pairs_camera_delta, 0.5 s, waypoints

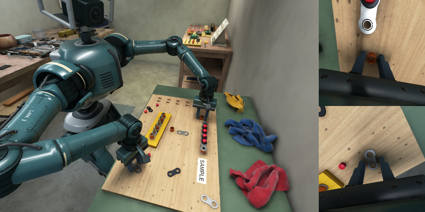R -95 229 627, -2 80 60, -64 45 -62, 35. L 230 62 877, -1 80 59, -94 -21 27, 31. Base. Camera 1444, 1 -81 -59

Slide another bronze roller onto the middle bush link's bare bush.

R: position x=+0 y=+0 z=+0 | L: position x=+0 y=+0 z=+0 rotation rx=+0.0 ry=-0.3 rz=+0.4 grip=-31 | base forward=+0 left=+0 turn_left=+0.0
